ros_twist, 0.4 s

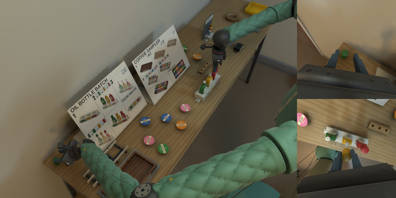R 551 -316 173, 0 0 -100, 41 -91 0, 26. L 1001 524 71, 76 24 -61, 30 -96 0, 44. Base. Camera 280 895 1270, 33 -57 -75, -87 -50 -1

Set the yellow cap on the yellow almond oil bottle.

right_twist: {linear: {x: 0.001, y: -0.021, z: -0.036}, angular: {x: 0.00, y: 0.00, z: 0.05}}
right_gripper: {position: 0.000}
left_twist: {linear: {x: 0.002, y: 0.000, z: -0.002}, angular: {x: 0.00, y: 0.00, z: 0.00}}
left_gripper: {position: 0.044}
cmd_vel: {linear: {x: 0.000, y: 0.000}, angular: {z: 0.001}}
